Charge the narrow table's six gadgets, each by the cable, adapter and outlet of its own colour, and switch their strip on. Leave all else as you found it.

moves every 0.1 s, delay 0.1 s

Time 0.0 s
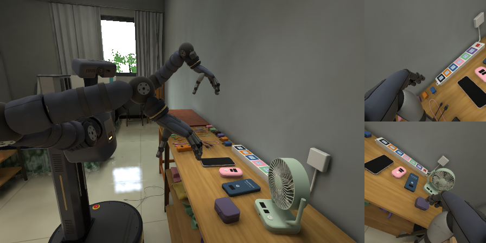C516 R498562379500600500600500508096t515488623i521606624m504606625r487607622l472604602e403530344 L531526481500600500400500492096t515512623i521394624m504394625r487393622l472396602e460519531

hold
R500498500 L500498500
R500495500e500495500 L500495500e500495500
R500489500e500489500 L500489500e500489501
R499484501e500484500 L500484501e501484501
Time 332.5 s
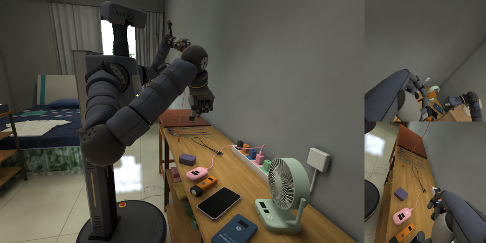C516 R513541404500600500535500594035t516513611i515582612m507543575r490540566l479539559e456542348 L500469514493536407400502508000t518463606i519449607m507457569r491459562l479460556e447506614

Rt553551486i507550492m497565550r495536552l495512534
Rt538565470i511548483m498599525r493589540l486549543
Rt505565463i509530484m500594490r494596512l478579519
Rt485546472i506512490r497568484l482569496
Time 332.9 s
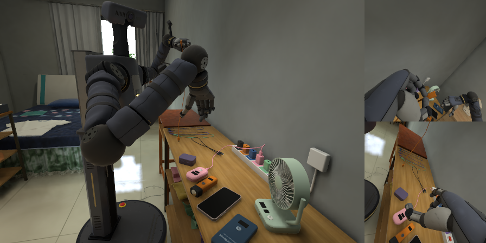C516 R513541404500600500535500594042t571558602i521630608m503599628r486572618l475549593e456542348 L500469514493536407400502508000t518463606i519449607m507457569r491459562l479460556e447506614

Rt490521484i502501498m501511492l491533488
Rt494500501i496485513m500486510r500507494l498508494
Rt495482512i491455527m499443521r501473515l501490507
Rt483468515i491424526m500407494r504422509l510455511
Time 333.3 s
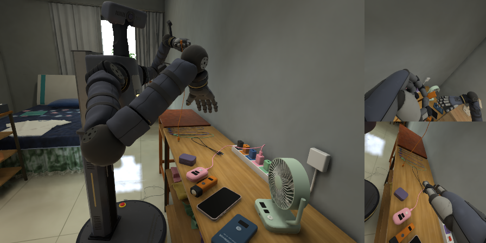C516 R513541404500600500535500594026t563601574i525638602m504645610r483640603l457615592e456542348 L500469514493536407400502508000t518463606i519449607m507457569r491459562l479460556e447506614

Rt471458507i496426513m502413462r507404472l518427488
Rt467460495i499451501m503449454r506430452l518436462
Rt476472492i500480497r503475455l514468458
Rm500497491r501497481l506494479
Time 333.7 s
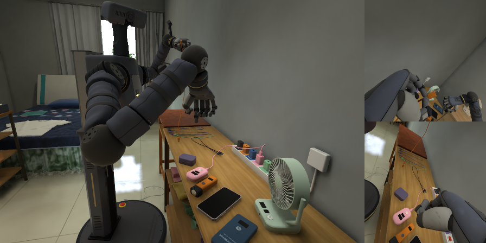C516 R513541404500600500535500594000t530554585i517556627m506544583r490541578l476540575e456542348 L500469514493536407400502508000t518463606i519449607m507457569r491459562l479460556e447506614

Rt496496498m500499496r500500493l501500494
R504503500500499499500t498498499i501497499m500500495r500500497l500500497 L502503498501501500500
R515511500500496497500 L508514490503502500500
R527520499501492495500 L516525482505504499500
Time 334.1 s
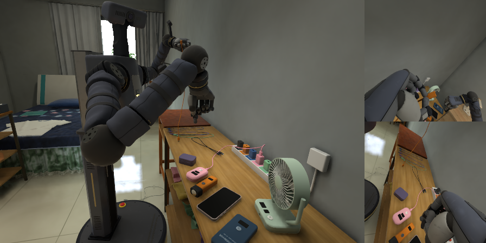C516 R513542404500600500534500594000t522545581i517549625m506543577r490540567l478538562e456542348 L500469514493536407400502508000t518463606i519449607m507457569r491459562l479460556e447506614

R536526499501489494500 L522532477506505499500e522498495
R540530499501489493500i499502501 L524535475506506499500
R540530499500488492500i499502501 L523536475507506498500
R539530499500488492500 L522536475507506498500
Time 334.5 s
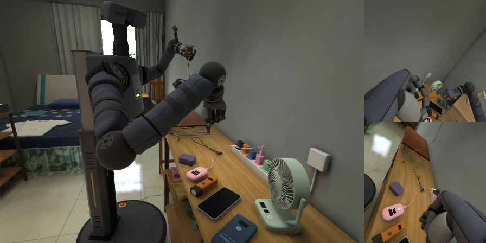C516 R530554404509600502518496598000t521544580i517547624m506543575r490540566l478538560e464550355 L509484504486545412402502517000t518463606i519449607m507457569r491459562l479460556e460505612

R540530499500489492500 L522535476507505498500
R540530499499489492500 L523535475507505499500m500500501
R540530499498488492500 L523534475507505498500
R540530499498488491500i500501500 L523534475507505498500e532503483
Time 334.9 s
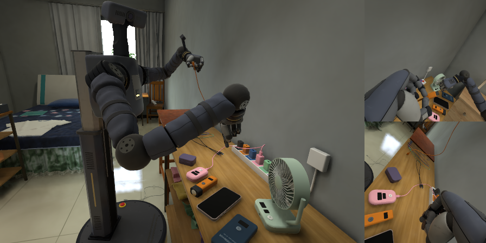C516 R545565404519598504503495600000t521544580i517547624m506543575r490540566l478538560e471552361 L518498495480553418403502525000t518463606i519449607m507457569r491459562l479460556e471507607

R540530499499489491500 L524535476507505498500
R537528499498490492500 L523534476507505497500
R531523499498491493500i500502501 L524534475507505497500
R523516499498493494500i500502501 L524534475507504497500
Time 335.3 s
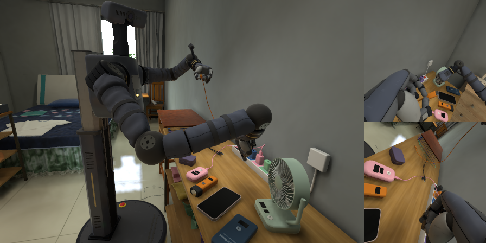C516 R563578404529596506486498599000t521544580i518546624m506543575r490540566l478538560e481552370 L528513485475562425406502533000t518463606i519449607m507457570r491459562l479460556e485510599

R512508499 L524534475507504496500
R503502500 L524533475507505496500
L524533475507505496500
L523534475507504496500e522508472
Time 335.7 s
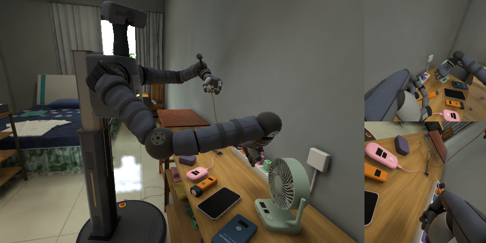C516 R569582404533594507479500598000t521544580i518548625m506543575r490540566l478538560e486551374 L538528474473571434409503541000t518463606i519449607m507457570r491459562l479460556e498514588

L522535475507504496500e521507470
L521535474507505496500e520507469
L518535473508506495500
L517535473508506494500
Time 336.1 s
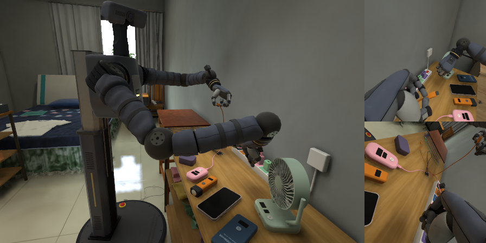C516 R569583404533594506480501598000t521544580i518548625m506543575r490540566l478538560e486552374 L548544464472578444412503548000t518463606i519449607m507457570r491459562l479460556e507518575

L514537472509506494500
L512537471509507493500
L510538471509507493500
L509538471509507493500e509506463
